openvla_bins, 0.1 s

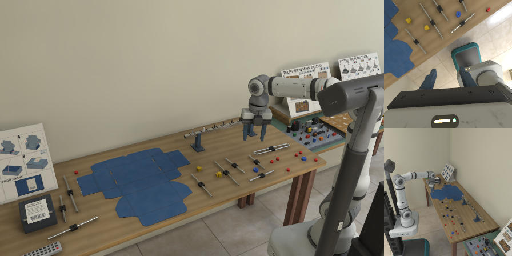R 247 38 1344, -2 87 49, 100 2 1, 57. Base. Camera 1003, 2 -87 -49

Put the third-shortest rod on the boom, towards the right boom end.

134 134 140 127 140 135 91 128 128 128
